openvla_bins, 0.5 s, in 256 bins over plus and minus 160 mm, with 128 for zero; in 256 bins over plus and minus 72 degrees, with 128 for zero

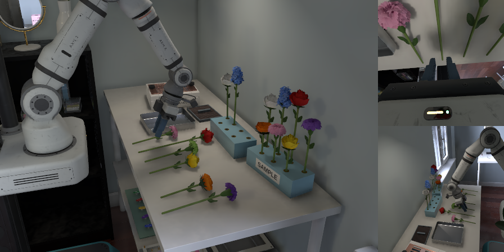R -114 21 1316, -38 88 28, 32 41 -86, 23. Camera 660, -1 -90 -43

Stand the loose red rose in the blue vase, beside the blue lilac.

132 161 143 128 128 128 54
